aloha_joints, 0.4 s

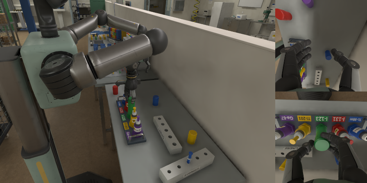R joints 106 3 -111 104 -66 11 105, 426 47 161, -1 0 -100, 8 100 0, 41, tips 0 -28 144, 23 8 144, 0 30 147, -23 22 148. L joints 115 33 -129 79 -69 25 -54, 621 299 219, 1 0 -100, 99 -13 1, 56, tips 0 38 145, 23 -36 147, 0 -36 147, -23 -36 147. Torso joints 822. Base. Camera 85 -775 721, 37 79 -49, 91 -41 2
[2.014, 0.574, -2.254, 1.385, -1.208, 0.433, -0.939, 0.45, 0.000, 0.038, 0.145, 0.023, -0.036, 0.147, 0.000, -0.036, 0.147, -0.023, -0.036, 0.147, 1.858, 0.044, -1.936, 1.821, -1.155, 0.198, 1.841, 0.32, 0.000, -0.028, 0.144, 0.023, 0.008, 0.144, 0.000, 0.030, 0.147, -0.023, 0.022, 0.148, 0.822, 0.000, 0.000, 0.000]

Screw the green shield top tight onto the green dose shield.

[2.016, 0.575, -2.253, 1.390, -1.208, 0.431, -0.935, 0.44, 0.000, 0.037, 0.145, 0.023, -0.037, 0.147, 0.000, -0.036, 0.147, -0.023, -0.036, 0.147, 1.952, 0.113, -1.923, 1.845, -1.172, 0.284, 1.722, 0.46, 0.000, -0.038, 0.145, 0.023, 0.026, 0.145, 0.000, 0.039, 0.146, -0.023, 0.033, 0.147, 0.823, 0.000, 0.000, 0.000]
